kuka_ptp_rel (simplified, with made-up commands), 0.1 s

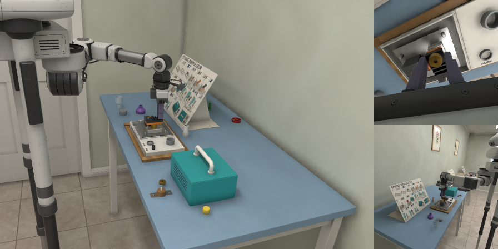R joints -70 94 90 125 87 88 146, 629 54 947, 0 1 -100, -35 -94 0, 31. Torso joints 676. Base. Camera 13 -1093 1490, 50 76 -41, 85 -52 7

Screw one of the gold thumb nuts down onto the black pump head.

PTP_REL {A1 0.14, A2 0.03, A3 0.09, A4 -0.07, A5 0.02, A6 0.05, A7 -11.08}
